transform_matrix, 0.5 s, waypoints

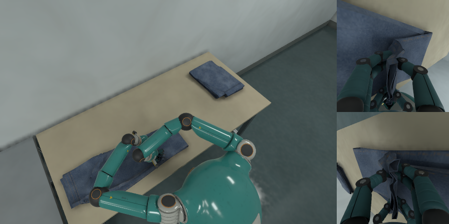R 381 82 47, -1 -55 -83, 0 83 -55, 1, tips 0 -11 145, 12 7 145, -12 6 146. L 491 78 48, 0 -58 -82, 0 -82 58, 1, tips 0 8 146, 12 -9 145, -12 -10 145. Base. Camera 13 324 1195, 44 -34 -83, -58 -81 3
right matrix: -1.000 0.001 -0.009 0.381 0.006 0.832 -0.554 0.082 0.007 -0.554 -0.832 0.047; gripper: 0.001; thumb: 0.000 -0.011 0.145; index: 0.012 0.007 0.145; middle: -0.012 0.006 0.146
left matrix: 1.000 -0.005 0.001 0.491 -0.003 -0.816 -0.579 0.078 0.004 0.579 -0.816 0.048; gripper: 0.001; thumb: 0.000 0.008 0.146; index: 0.012 -0.009 0.145; middle: -0.012 -0.010 0.145
base: 0.000 0.000 0.000

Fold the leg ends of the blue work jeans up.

right matrix: -1.000 0.001 -0.010 0.381 0.007 0.832 -0.554 0.076 0.008 -0.554 -0.832 0.052; gripper: 0.030; thumb: 0.000 -0.025 0.145; index: 0.012 0.024 0.147; middle: -0.012 0.025 0.146
left matrix: 1.000 -0.004 0.003 0.492 -0.001 -0.814 -0.580 0.072 0.005 0.580 -0.814 0.053; gripper: 0.030; thumb: 0.000 0.025 0.146; index: 0.012 -0.024 0.147; middle: -0.012 -0.024 0.147
